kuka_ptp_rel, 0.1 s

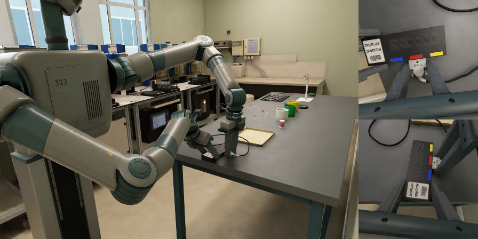R joints 54 -19 -87 90 -142 68 28, 377 423 24, 14 63 -77, 98 -22 0, 59. L joints -52 114 20 115 92 -57 26, 444 490 15, -8 2 -100, 21 98 1, 38. Torso joints 676. Camera 790 -443 465, -53 80 -28, 84 54 -5

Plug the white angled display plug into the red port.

R: PTP_REL {A1 0.06, A2 0.08, A3 0.02, A4 0.00, A5 0.62, A6 -0.36, A7 -0.65}
R: GRIP(49.5)
L: PTP_REL {A1 0.01, A2 -0.11, A3 0.08, A4 -0.06, A5 -0.09, A6 0.27, A7 -0.12}
L: GRIP(28.1)
